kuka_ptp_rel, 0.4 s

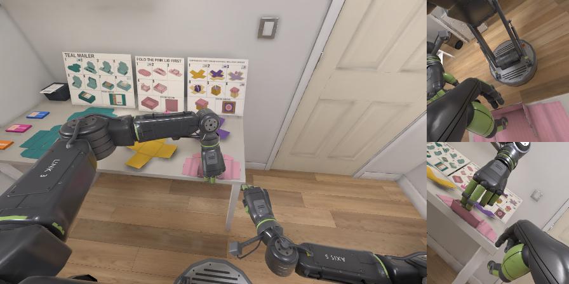R joints 29 46 -88 131 -42 -71 88, 373 -76 821, 56 16 -81, 79 21 58, 17, tips 15 25 124, 15 69 125, 6 44 74, -10 40 66, -21 39 59. L joints 80 23 -92 88 99 -85 -100, 438 60 855, 33 5 -94, 91 26 33, 23, tips 15 -28 125, 24 -66 125, 6 -66 125, -10 -40 66, -21 -39 60. Torso joints 402. Base. Head 6 46. Camera 102 7 1372, 69 7 -72, 10 -99 0

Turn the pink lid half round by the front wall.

R: PTP_REL {A1 -0.14, A2 0.20, A3 -0.04, A4 -0.05, A5 -0.36, A6 0.34, A7 0.37}
R: GRIP(17.4)
L: PTP_REL {A1 0.62, A2 -0.76, A3 -1.42, A4 4.33, A5 -2.89, A6 -2.60, A7 -6.47}
L: GRIP(24.3)
L: SET_middle({middle_x 0.0, middle_y -1.1, middle_z 0.0})
